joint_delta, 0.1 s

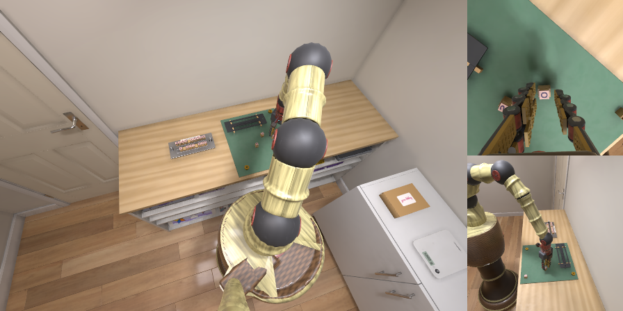R joints 52 38 33 81 0 29 19, 404 -468 60, 0 1 -100, -94 -33 0, 28. Torso joints 402. Base. Camera 29 143 1016, 38 -30 -88, -62 -79 0

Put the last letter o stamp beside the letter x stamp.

R498499501502500499502500 B500500500
